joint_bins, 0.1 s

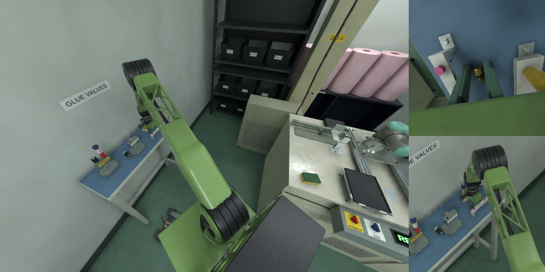R joints 5 63 85 6 38 54, 953 -62 2, -9 7 -99, 90 43 -5, 26. Torso joints 816. Base. Camera 1 142 877, 52 -45 -73, -65 -76 0

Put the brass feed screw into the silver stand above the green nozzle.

128 128 128 128 128 128 26 128 128 128 128
